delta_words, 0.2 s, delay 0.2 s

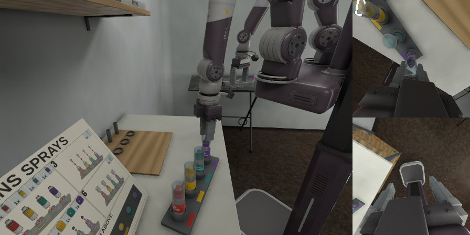R 336 265 974, 0 100 0, 80 0 60, 94. L 97 334 539, -1 100 0, -30 0 95, 32. Base. Camera 1284, -1 44 90, 100 3 0

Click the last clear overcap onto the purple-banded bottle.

R right 0 L down 25 tipaway 0 close 4 B500500500
